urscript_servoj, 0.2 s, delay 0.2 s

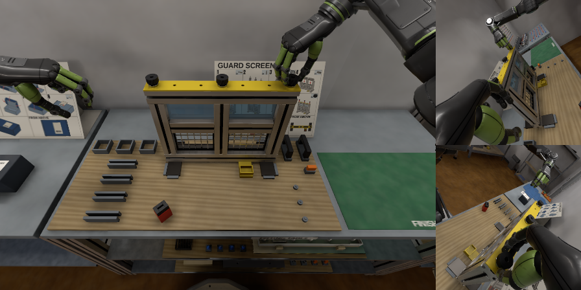R joints 99 26 -78 41 122 -102 -79, 570 -189 354, 0 1 -100, -24 97 1, 27, tips 15 24 125, 24 67 126, 6 66 126, -10 40 66, -21 40 59. L joints 112 76 -104 88 145 -68 -65, 466 323 341, 12 -32 -94, -32 88 -34, 43, tips 15 -18 125, 24 -76 125, 6 -75 125, -10 -41 66, -22 -39 60. Torso joints 459. Base. Head 0 49. Camera 103 2 625, 66 0 -75, 0 -100 0
servoj([1.7289, 0.4623, -1.3586, 0.7210, 2.1291, -1.7884, -1.3843]) # right
rq_move(183) # right
set_thumb([0.015, 0.024, 0.125]) # right
set_index([0.024, 0.067, 0.126]) # right
set_middle([0.006, 0.066, 0.126]) # right
set_ring([-0.010, 0.040, 0.066]) # right
set_little([-0.021, 0.040, 0.059]) # right
servoj([1.9600, 1.3222, -1.8146, 1.5382, 2.5275, -1.1924, -1.1311]) # left
rq_move(141) # left
set_thumb([0.015, -0.018, 0.125]) # left
set_index([0.024, -0.076, 0.125]) # left
set_middle([0.006, -0.075, 0.125]) # left
set_ring([-0.010, -0.041, 0.066]) # left
set_little([-0.022, -0.039, 0.060]) # left
set_torso([0.459])
set_base([0.000, 0.000, 0.0000])
set_head([-0.0005, 0.8492])

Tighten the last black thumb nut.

servoj([1.7348, 0.4340, -1.3630, 0.6763, 2.1208, -1.8267, -1.4345]) # right
rq_move(227) # right
set_thumb([0.016, 0.037, 0.122]) # right
set_index([0.024, 0.063, 0.124]) # right
set_middle([0.006, 0.061, 0.124]) # right
set_ring([-0.010, 0.040, 0.063]) # right
set_little([-0.020, 0.040, 0.056]) # right
servoj([1.9604, 1.3232, -1.8145, 1.5394, 2.5278, -1.1925, -1.1309]) # left
rq_move(140) # left
set_ring([-0.010, -0.041, 0.065]) # left
set_little([-0.021, -0.039, 0.059]) # left
set_base([0.000, 0.000, 0.0004])
